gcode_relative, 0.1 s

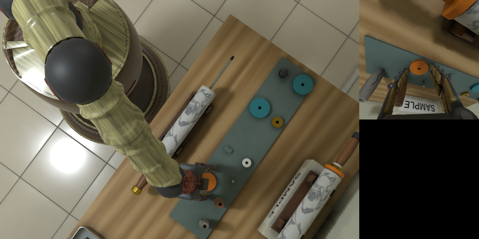R 566 -110 34, 34 16 -93, -43 90 0, 65. Base. Camera 467 -99 1352, -6 7 -100, 83 56 -1

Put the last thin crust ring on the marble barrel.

G91 G1 X0.0 Y-0.3 Z-0.5 A0.0 B0.0 C0.0 S64.6
